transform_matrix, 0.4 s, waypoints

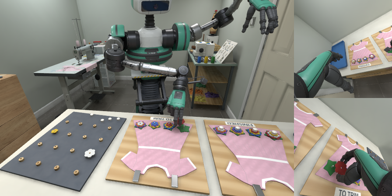R 541 55 858, 2 -1 -100, 89 -45 2, 44, tips 15 17 124, 24 75 126, 6 76 125, -10 43 56, -22 42 51. L 446 396 1221, 0 0 -100, -100 0 0, 96, tips 15 12 123, 21 -106 124, 4 -106 125, -13 -107 122, -28 -104 102. Base. Camera 1083 -152 1264, -89 10 -45, 13 99 -3
right matrix: 0.451 0.892 0.023 0.541 0.893 -0.451 -0.009 0.055 0.002 0.025 -1.000 0.858; gripper: 0.044; thumb: 0.015 0.017 0.124; index: 0.024 0.075 0.126; middle: 0.006 0.076 0.125; ring: -0.010 0.043 0.056; little: -0.022 0.042 0.051
left matrix: -0.002 -1.000 0.002 0.446 -1.000 0.002 0.000 0.396 0.000 -0.002 -1.000 1.221; gripper: 0.096; thumb: 0.015 0.012 0.123; index: 0.021 -0.106 0.124; middle: 0.004 -0.106 0.125; ring: -0.013 -0.107 0.122; little: -0.028 -0.104 0.102
base: 0.000 0.000 0.000

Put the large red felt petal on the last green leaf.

right matrix: 0.449 0.893 0.025 0.544 0.893 -0.450 -0.003 0.065 0.009 0.024 -1.000 0.854; gripper: 0.029; thumb: 0.016 0.029 0.123; index: 0.023 0.069 0.125; middle: 0.006 0.070 0.124; little: -0.021 0.041 0.051
left matrix: 0.000 -1.000 0.000 0.447 -1.000 0.000 0.000 0.396 0.000 0.000 -1.000 1.221
